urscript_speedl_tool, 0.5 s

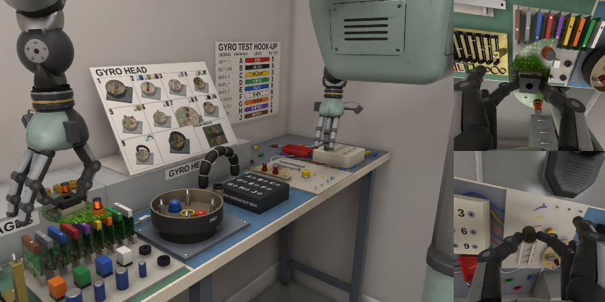R 334 318 1189, -5 99 -12, -43 -14 -89, 20, tips 0 -19 145, 23 78 145, 0 19 146, -23 78 145. L -264 244 574, 1 100 1, 64 -1 76, 28, tips 0 24 144, 23 -77 145, 0 -22 146, -23 -80 145. Base. Camera 427, 0 28 96, 100 0 0

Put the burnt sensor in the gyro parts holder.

speedl(in_tool([0.005, -0.026, 0.127, 0.00, 0.01, -0.01]), a=5) # right
rq_move(244) # right
set_thumb([0.000, 0.000, 0.000]) # right
set_index([0.000, 0.000, 0.000]) # right
set_middle([0.000, 0.000, 0.000]) # right
set_ring([0.000, 0.000, 0.000]) # right
speedl(in_tool([0.001, 0.000, 0.000, 0.00, 0.00, 0.00]), a=5) # left
rq_move(229) # left
set_thumb([0.000, 0.000, 0.000]) # left
set_index([0.000, 0.000, 0.000]) # left
set_middle([0.000, 0.000, 0.000]) # left
set_ring([0.000, 0.000, 0.000]) # left
set_base([0.000, 0.000, 0.000])
